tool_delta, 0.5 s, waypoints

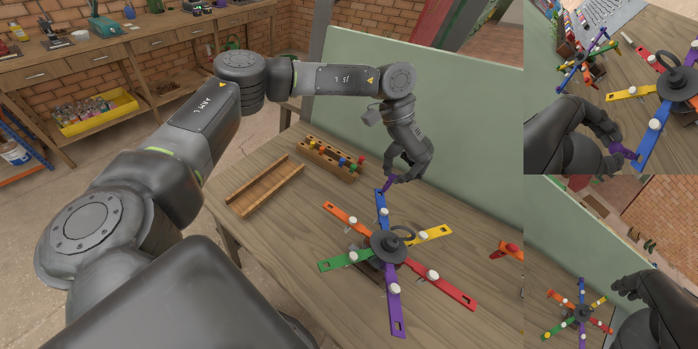R 494 79 11, 0 100 0, 71 0 71, 96, tips 15 -12 123, 21 106 124, 4 106 125, -13 107 122, -28 104 102. L 321 402 343, 0 100 0, -72 0 70, 10, tips 14 -33 124, 24 -58 125, 7 -59 125, -10 -42 56, -22 -42 51. Base. Head 45 48. Camera 588, -1 75 66, 100 2 0

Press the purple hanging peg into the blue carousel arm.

R500500500 L500501504500500500490t503482494i498509496m499508496r500499500l500500500 B500500500 E499500
